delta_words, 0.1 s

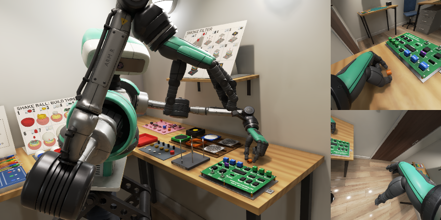R 54 102 471, 0 100 -1, 100 0 6, 96, tips 15 -12 123, 21 106 124, 4 106 125, -13 107 122, -28 104 102. L 329 465 1002, -39 88 -26, -46 6 89, 15, tips 15 -25 125, 15 -68 125, 6 -43 75, -10 -40 66, -22 -39 60. Base. Camera 486, -2 21 98, 100 9 0

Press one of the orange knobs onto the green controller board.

R right 0 L left 1 down 2 away 1 close 1t500500500i500500500m500500500r500500500l501500499 B500500500
